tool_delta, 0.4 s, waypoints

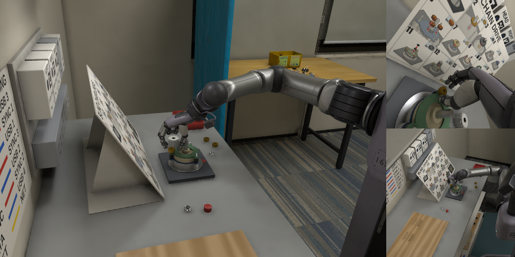R -45 462 841, -11 99 2, -99 -11 9, 26, tips 12 19 104, 20 58 105, 5 59 106, -8 35 51. Base. Camera 546, 2 43 90, 100 -4 0

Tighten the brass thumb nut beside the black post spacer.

R499501500499513403501t500500500i500500500m501500500r500499504 B500500500
